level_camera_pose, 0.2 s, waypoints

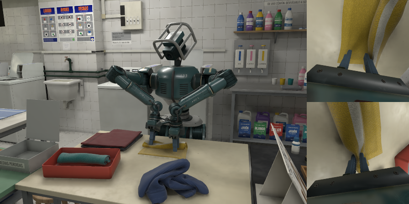R -19 551 1425, -14 90 -41, -29 -43 -85, 12. L 110 540 1327, 2 100 6, 30 -6 95, 38. Base. Camera 1397, 0 22 98, 100 2 0
R495638606486590459471457415012 L527635582502600506530494595038 B500500500

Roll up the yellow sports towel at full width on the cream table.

R495638606486590460471457414006 L528630584499600497530503595042
